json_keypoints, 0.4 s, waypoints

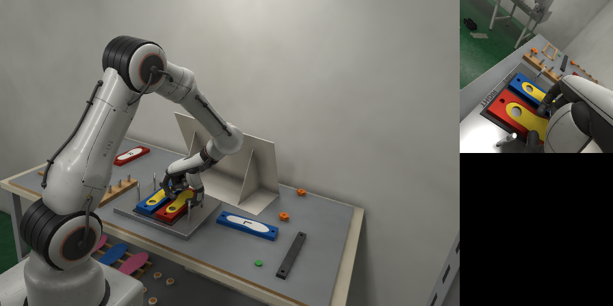R 538 14 52, 1 -1 -100, -1 100 -1, 19, tips 24 38 155, 24 93 156, 9 64 89, -14 60 79, -31 60 72. Base. Camera -344 -496 683, 85 34 -39, 42 -90 11
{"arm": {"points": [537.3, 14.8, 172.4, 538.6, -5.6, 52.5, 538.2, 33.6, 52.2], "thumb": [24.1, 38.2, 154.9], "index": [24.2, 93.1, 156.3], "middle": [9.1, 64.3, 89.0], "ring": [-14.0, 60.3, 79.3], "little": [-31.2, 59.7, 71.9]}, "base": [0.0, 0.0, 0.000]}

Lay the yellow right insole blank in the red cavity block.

{"arm": {"points": [537.3, 14.8, 172.6, 538.8, -6.6, 52.8, 538.4, 33.9, 52.4], "thumb": [24.1, 36.8, 155.1], "index": [24.2, 94.7, 156.6], "middle": [9.2, 64.3, 89.0], "ring": [-14.4, 59.8, 79.8], "little": [-30.7, 59.6, 72.0]}, "base": [-0.1, 0.0, 0.000]}
